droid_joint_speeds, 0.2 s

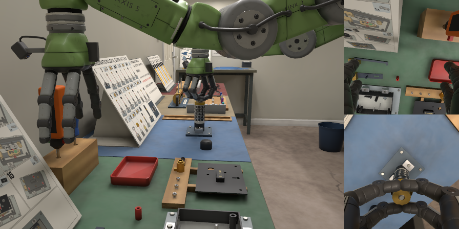R joints -9 -38 89 56 129 136 -114, 429 -144 116, 0 0 -100, -32 -95 0, 0, tips 18 -7 129, 18 5 129, -18 6 130, -18 -5 130. L joints 42 -36 93 58 113 156 -166, 345 435 178, 0 0 -100, 54 -84 0, 126, tips 18 74 147, 18 -74 147, -18 -74 147, -18 74 147. Torso joints 790. Base. Camera -80 744 306, 56 -80 -23, -82 -58 -1

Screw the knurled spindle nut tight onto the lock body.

[0.01, 0.18, -0.37, 0.34, -0.20, 0.29, 1.84, 1.00, 0.000, 0.000, 0.000, 0.000, 0.000, 0.000, 0.000, 0.000, 0.000, 0.000, 0.000, 0.000, 0.00, 0.00, 0.00, 0.00, 0.00, 0.00, 0.00, 0.00, 0.000, 0.000, 0.000, 0.000, 0.000, 0.000, 0.000, 0.000, 0.000, 0.000, 0.000, 0.000, 0.000, 0.000, 0.000, 0.00]
